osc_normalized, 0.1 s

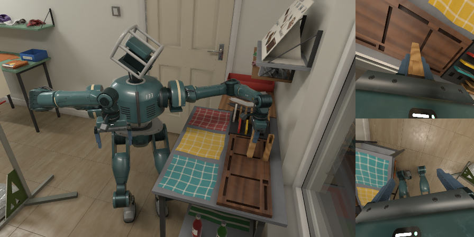R 403 -105 1023, 0 0 -100, 0 -100 0, 110. L 339 558 923, 1 -2 -100, -97 25 -2, 26. Base. Camera 1220 -7 1629, -84 16 -52, 18 98 2

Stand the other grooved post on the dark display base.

[0.000, 0.000, 0.000, 0.000, 0.000, 0.000, -1.00, 0.047, -0.017, 0.000, 0.002, 0.012, 0.119, 1.00, 0.000, 0.000, 0.000]
